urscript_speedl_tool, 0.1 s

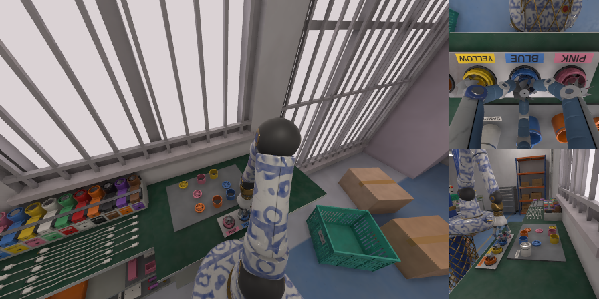R 104 746 401, 0 100 0, -100 0 10, 33, tips 0 -24 145, 21 13 145, -21 12 146. Base. Camera 1549, 0 63 77, 100 0 0

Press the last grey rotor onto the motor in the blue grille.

speedl(in_tool([0.001, 0.008, 0.034, 0.00, 0.00, 0.00]), a=5)
rq_move(194)
set_thumb([0.000, 0.000, 0.000])
set_index([0.004, 0.001, 0.013])
set_middle([0.000, 0.000, 0.000])
set_base([0.000, 0.000, 0.00])
